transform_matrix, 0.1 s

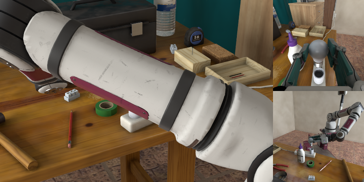R 659 -430 168, -50 -82 -26, -86 52 1, 43. Camera 342 460 634, 29 -82 -49, -94 -33 -2
matrix: -0.124 -0.855 -0.503 0.659 -0.226 0.518 -0.825 -0.430 0.966 0.011 -0.258 0.168; gripper: 0.043

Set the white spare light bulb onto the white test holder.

matrix: -0.095 -0.849 -0.519 0.666 -0.169 0.528 -0.832 -0.418 0.981 0.009 -0.193 0.166; gripper: 0.038
